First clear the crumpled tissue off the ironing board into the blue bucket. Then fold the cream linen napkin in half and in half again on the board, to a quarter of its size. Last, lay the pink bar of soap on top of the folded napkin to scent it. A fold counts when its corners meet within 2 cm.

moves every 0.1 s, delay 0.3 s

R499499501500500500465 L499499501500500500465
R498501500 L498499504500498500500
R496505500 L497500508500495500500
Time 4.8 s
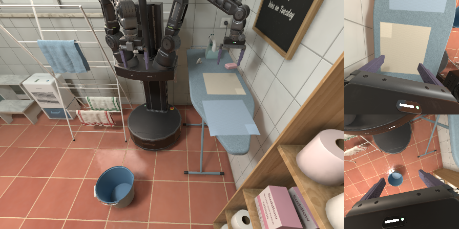C544 R446604446500600500599500485110e404523518 L582614476500600500401500515110e513523520

R493509500500499500500 L496500514500490500500
R491512499 L495500521500485500500
R488516499500499500500 L494501525500483500500
R486519498500498500500 L493501525500482500500
R484521498 L492501525500481501500
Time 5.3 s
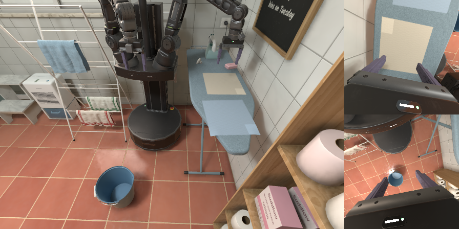C544 R444607446500600500599500485086e403523518 L581614480500600500400500504097e512522521

R483522498500498500500 L492501525501481501500
R482521498499498499500 L492501525501482500500
R481520498499498499500 L492502525501482500500
R479520499500498500500 L491502525500481500500
R479520499500498500500 L491502525500481501500
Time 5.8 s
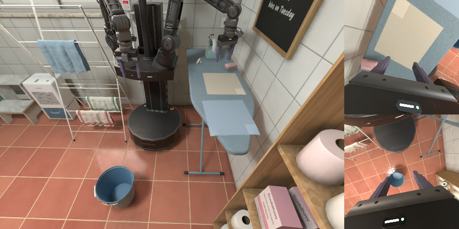C544 R437618444500600501599500489075e402523516 L577616493499600500405499469075e504521525

R479519499500498500500 L490502524500482501500
R478518499 L489503523501482500500
R477517500499498500500 L489503524501482500500e486499496
R476516500 L489503524500481501500
R475515500500498500500 L488503523500481501500
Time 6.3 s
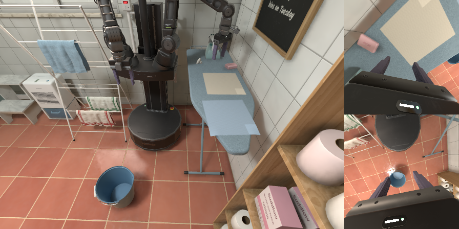C544 R426629443500600500600500492075e398523514 L572617507498600500421499438075e497520526

R475515500500498500500 L488503522501482500500
R476514500500498500500 L488504523501482500500
R477512501 L488504523500482500500
R479510501500499500500 L487504523500482501500
R482508501 L486504522501481501500
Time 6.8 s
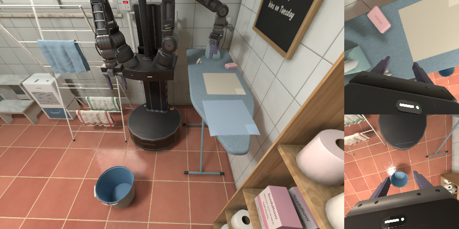C544 R413638443500600500600500496075e394524512 L566619519498600500448499415075e490520525

R486506501500499501500 L486505522501481500500
R490504501500499501500 L486505522500482500500
R494502500 L486505521500482501500e495501490
L486505521501481501500
L486505521501482500500
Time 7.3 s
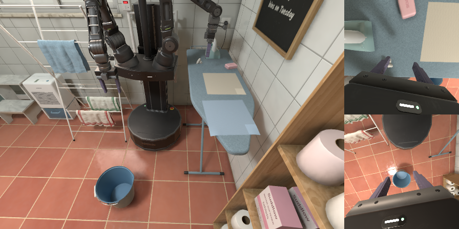C544 R403643443500600500600500498075e391525510 L559622531498600500481499402075e484520523

L487505521500483500500
L489504517500486501500
L492503512501489501500
L495502507501494500500
hold
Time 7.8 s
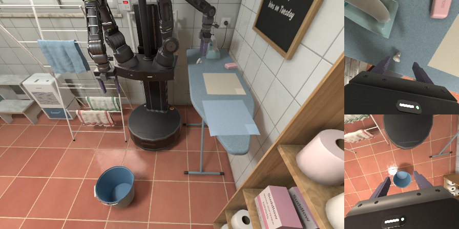C544 R402644443500600500600500498075e391525510 L552625542497600498515499401075e482521519

L499499501500500500500
hold
hold
hold
L497508501500500502500
L494517501499500504500
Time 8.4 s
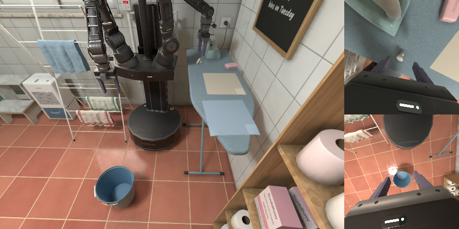C544 R402644443500600500600500498075e391525510 L550626545497600499523500403075e482521517

L492524501499500505500
L492527502499500505500
L494525502499500504500
L497521501
L500517500
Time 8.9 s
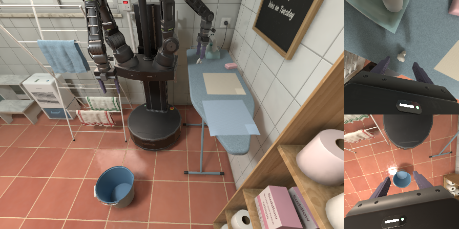C544 R402644443500600500600500498075e391525510 L548634545491600498523500403075e487520519

L500513500
L500508501
hold
hold
L499499500500500500497
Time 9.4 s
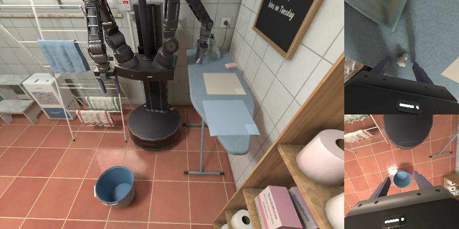C544 R402644443500600500600500498075e391525510 L547644545488599497523500403075e498520520

hold
hold
hold
L500499501500500500497
hold
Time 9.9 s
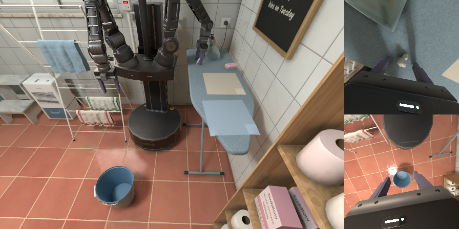C544 R402644443500600500600500498075e391525510 L547644545488599497523500403075e498520520

L500500500500500500497
hold
L499499500500500500497
hold
L500500501500500500497
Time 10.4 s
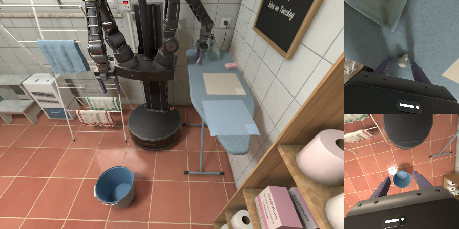C544 R402644443500600500600500498075e391525510 L547644545488599497523500403066e498520520

L500500501
L500500500500500500497
L499499500
L499499500500500499497
hold
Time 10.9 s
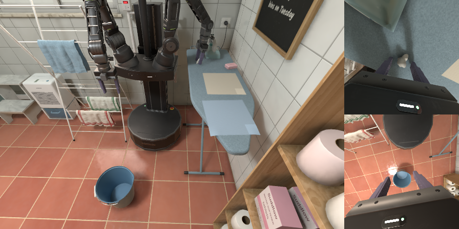C544 R402644443500600500600500498075e391525510 L547644545488599497523500403057e498520520

L500500501500500500497
L500500501
L500500500499500500497
hold
L499499501500500500497
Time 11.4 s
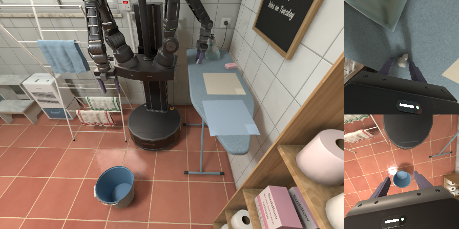C544 R402644443500600500600500498075e391525510 L547644545488599497523500403051e498520520

hold
L499500500500500500497
hold
L500500500500500500497
hold
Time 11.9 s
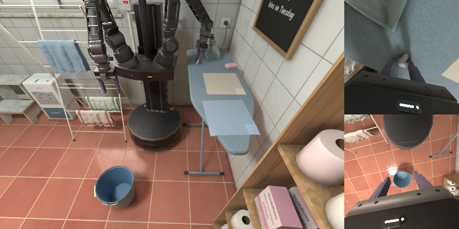C544 R402644443500600500600500498075e391525510 L547644545488599497523500403042e498520520

L500499501500500500497
hold
L499499500500500500497
L499500500
L499500500500500500497
